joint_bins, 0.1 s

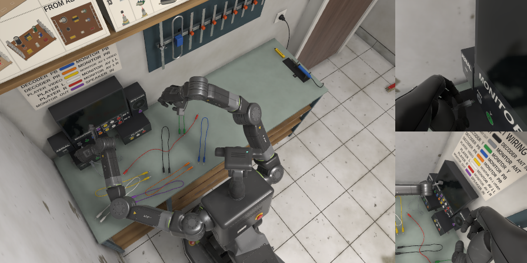R joints 149 -1 -71 45 -82 99 -154, 501 59 527, 0 0 -100, 87 50 0, 8, tips 18 31 106, 18 64 108, 7 43 74, -10 40 66, -22 39 60. L joints 91 41 -60 65 27 -90 114, 729 454 137, 50 0 -87, 0 -100 0, 1, tips 18 -35 106, 19 -56 108, 6 -45 63, -10 -43 56, -22 -41 51. Torso joints 135. Base. Camera -49 393 1604, 33 -30 -89, -58 -81 6

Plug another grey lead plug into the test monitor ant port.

128 128 128 128 128 128 128 22 128 128 128 128 128 128 128 128 128 128 128 128 128 128 128 129 125 128 122 127 129 128 1 128 128 128 128 128 128 128 128 128 128 128 128 128 128 128 128 128 128 128
